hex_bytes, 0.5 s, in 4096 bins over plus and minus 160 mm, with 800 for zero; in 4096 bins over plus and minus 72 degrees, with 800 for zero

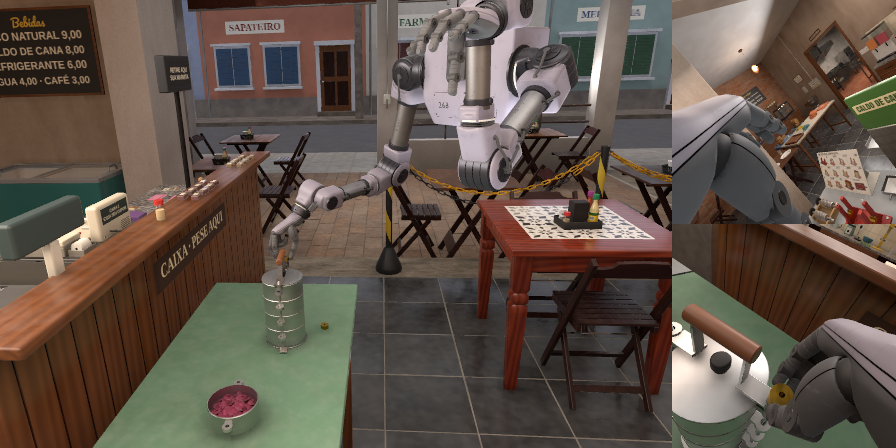R -176 575 1426, 5 96 -28, -99 1 -15, 17, tips 15 31 124, 22 63 125, 5 64 125, -11 40 63, -27 38 57. L 165 13 836, -40 82 -40, 62 57 54, 96, tips 15 12 123, 26 -105 124, 5 -106 125, -16 -106 122, -40 -102 103. Base. Camera 1601, -1 31 95, 100 3 0

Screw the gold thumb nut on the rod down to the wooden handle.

8107FF80A638807E26FA38068207E98007E67EC8007EB7ED7FF80E7C37FF8007E4800800800800800800000800800800800800800800800800800800800800800800800800800
